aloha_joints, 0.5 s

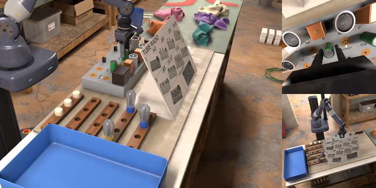R joints -41 45 81 0 54 35, 432 325 100, 0 0 -100, 12 -99 0, 41. Torso joints 513. Base. Camera 1073 -789 750, -36 74 -57, 89 46 4
[-0.718, 0.788, 1.409, -0.001, 0.939, 0.603, 0.37, 0.513, 0.000, 0.000, 0.000]

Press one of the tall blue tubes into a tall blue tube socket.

[-0.671, 0.590, 1.440, -0.001, 1.109, 0.555, 0.44, 0.513, 0.000, 0.000, 0.000]
